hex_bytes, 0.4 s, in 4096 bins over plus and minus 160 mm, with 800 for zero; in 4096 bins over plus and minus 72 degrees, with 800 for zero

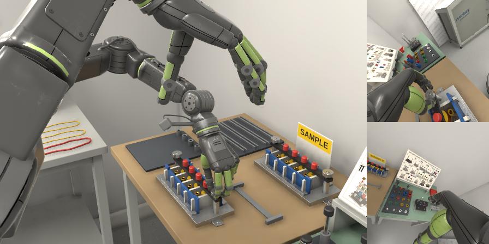R 27 207 522, 0 100 0, 100 0 10, 96, tips 15 -12 123, 21 106 124, 4 106 125, -13 107 122, -28 104 102. L 62 609 881, 1 100 -2, -47 2 88, 20, tips 17 -27 124, 24 -61 125, 5 -63 125, -10 -43 56, -22 -42 50. Base. Camera 1542, -1 43 90, 100 3 0

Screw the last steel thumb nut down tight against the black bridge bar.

7FE80B8048008008000008008008008008008008008008008008008008008008007FA7F78017F57FF803A217E68628038007987FE81179D8038068078217F9808822800800800
